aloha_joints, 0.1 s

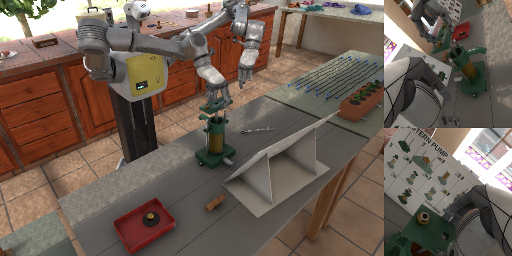R joints 122 47 -100 109 83 -67 91, 661 -18 276, 0 -1 -100, 100 -1 0, 52, tips 13 16 134, 26 84 135, 7 84 135, -11 47 60. L joints 119 78 -102 112 126 -47 -13, 602 205 265, 0 -1 -100, -48 87 -1, 17, tips 15 -27 134, 16 -74 135, 7 -47 80, -11 -44 71. Torso joints 595. Base. Camera 1269 -652 765, -63 53 -57, 65 76 -3
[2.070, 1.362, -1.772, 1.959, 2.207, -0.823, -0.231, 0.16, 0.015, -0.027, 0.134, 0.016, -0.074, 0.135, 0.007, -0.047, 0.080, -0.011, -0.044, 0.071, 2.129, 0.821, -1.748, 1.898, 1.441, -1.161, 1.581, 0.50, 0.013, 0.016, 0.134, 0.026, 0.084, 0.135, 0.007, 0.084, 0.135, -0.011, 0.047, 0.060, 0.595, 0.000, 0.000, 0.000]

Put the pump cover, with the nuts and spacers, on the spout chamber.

[2.070, 1.361, -1.773, 1.960, 2.206, -0.822, -0.228, 0.16, 0.014, -0.027, 0.134, 0.016, -0.074, 0.135, 0.006, -0.047, 0.080, -0.011, -0.044, 0.070, 2.121, 0.814, -1.751, 1.912, 1.423, -1.144, 1.585, 0.35, 0.016, 0.052, 0.124, 0.024, 0.064, 0.131, 0.006, 0.065, 0.129, -0.011, 0.046, 0.060, 0.596, 0.000, 0.000, 0.000]
